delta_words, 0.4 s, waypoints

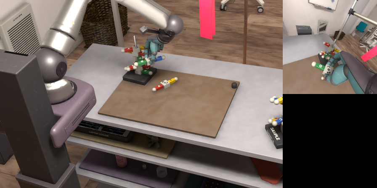R -80 985 1532, -29 95 -9, -27 1 96, 26, tips 15 26 124, 23 67 125, 6 67 125, -10 42 57, -22 41 51. Base. Camera 1176, -7 60 79, 99 12 0

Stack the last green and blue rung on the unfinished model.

R left 39 up 69 away 94 ccw 18 close 15t501516496i499492498m500492497r500500500l500500500 B500500500
